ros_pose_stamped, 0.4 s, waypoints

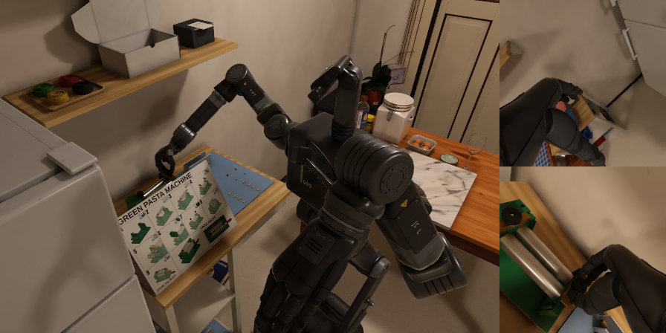R 260 -654 145, -1 0 -100, 55 -84 0, 21, tips 21 28 125, 19 66 126, 1 61 126, -10 41 62, -22 41 56. L 514 322 622, 0 0 -100, -100 0 0, 96, tips 15 12 123, 21 -106 124, 4 -106 125, -13 -107 122, -28 -104 102. Base. Camera 746 514 1090, -50 -62 -61, -77 63 -2
right_pose: {position: {x: 0.2603, y: -0.6536, z: 0.1451}, orientation: {x: -0.958, y: -0.287, z: 0.006, w: 0.000}}
right_gripper: {position: 0.0206}
right_thumb: {thumb_x: 0.0209, thumb_y: 0.0278, thumb_z: 0.1246}
right_index: {index_x: 0.0189, index_y: 0.0659, index_z: 0.1259}
right_middle: {middle_x: 0.0012, middle_y: 0.0610, middle_z: 0.1260}
right_ring: {ring_x: -0.0099, ring_y: 0.0409, ring_z: 0.0623}
right_little: {little_x: -0.0220, little_y: 0.0406, little_z: 0.0560}
left_pose: {position: {x: 0.5138, y: 0.3217, z: 0.6221}, orientation: {x: -0.707, y: 0.707, z: 0.002, w: 0.001}}
left_gripper: {position: 0.0960}
left_thumb: {thumb_x: 0.0150, thumb_y: 0.0120, thumb_z: 0.1231}
left_index: {index_x: 0.0211, index_y: -0.1057, index_z: 0.1242}
left_middle: {middle_x: 0.0040, middle_y: -0.1062, middle_z: 0.1253}
left_ring: {ring_x: -0.0125, ring_y: -0.1069, ring_z: 0.1215}
left_little: {little_x: -0.0281, little_y: -0.1044, little_z: 0.1022}
base: {forward: 0.0000, left: 0.0000, turn_left: 0.000}

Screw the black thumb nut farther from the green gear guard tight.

right_pose: {position: {x: 0.2605, y: -0.6535, z: 0.1449}, orientation: {x: -0.958, y: -0.286, z: 0.006, w: 0.001}}
right_gripper: {position: 0.0270}
right_thumb: {thumb_x: 0.0088, thumb_y: 0.0244, thumb_z: 0.1245}
right_index: {index_x: 0.0314, index_y: 0.0626, index_z: 0.1258}
right_middle: {middle_x: 0.0091, middle_y: 0.0687, middle_z: 0.1258}
right_ring: {ring_x: -0.0099, ring_y: 0.0409, ring_z: 0.0614}
right_little: {little_x: -0.0218, little_y: 0.0406, little_z: 0.0561}
left_pose: {position: {x: 0.5140, y: 0.3217, z: 0.6220}, orientation: {x: -0.707, y: 0.707, z: 0.002, w: 0.001}}
base: {forward: 0.0001, left: 0.0001, turn_left: 0.000}
